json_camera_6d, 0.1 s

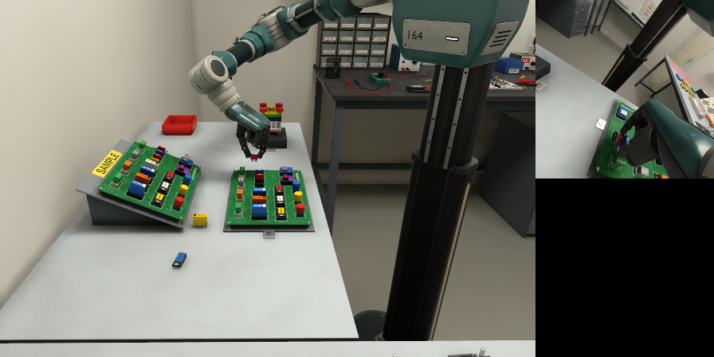R -33 -64 1017, -1 90 43, 99 6 -10, 7, tips 15 31 124, 16 60 125, 7 45 63, -10 43 56, -22 42 50. Base. Camera 456, 1 -90 -44
{"arm": {"position": [-0.033, -0.064, 1.017], "rotation": [0.118, -0.429, 0.896, 0.993, 0.057, -0.104], "gripper": 0.007, "thumb": [0.015, 0.031, 0.124], "index": [0.016, 0.060, 0.125], "middle": [0.007, 0.045, 0.063], "ring": [-0.010, 0.043, 0.056], "little": [-0.022, 0.042, 0.050]}, "base": [0.000, 0.000, 0.000]}

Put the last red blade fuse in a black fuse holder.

{"arm": {"position": [-0.021, -0.049, 1.019], "rotation": [-0.004, -0.433, 0.902, 1.000, 0.003, 0.006], "gripper": 0.000, "thumb": [0.016, 0.041, 0.121], "index": [0.017, 0.049, 0.122], "middle": [0.007, 0.045, 0.063], "ring": [-0.010, 0.044, 0.056], "little": [-0.022, 0.042, 0.050]}, "base": [0.000, 0.000, 0.000]}
